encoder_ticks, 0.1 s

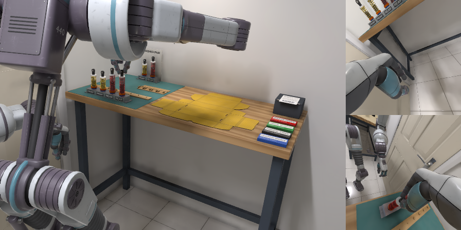R joints 104 39 -85 109 111 -68 -53, 571 4 1002, 0 -1 -100, -44 90 0, 0, tips 16 42 153, 25 69 155, 9 54 87. L joints -22 25 -17 140 -16 -58 36, 274 169 688, 0 0 -100, -100 0 0, 20, tips 22 -38 153, 30 -78 154, 6 -78 154. Torso joints 473. Base. Camera -753 -479 1333, 92 16 -36, 19 -98 6
3233,2497,1086,3286,3315,1276,1449,0,16,42,153,25,69,155,9,54,87,1797,2335,1856,3646,1862,1385,2456,20,22,-38,153,30,-78,154,6,-78,154,473,0,0,2048

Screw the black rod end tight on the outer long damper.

3233,2497,1086,3286,3315,1277,1450,6,19,36,153,24,78,155,9,54,89,1797,2335,1856,3646,1862,1386,2456,20,22,-38,153,30,-78,155,6,-79,154,473,0,0,2048
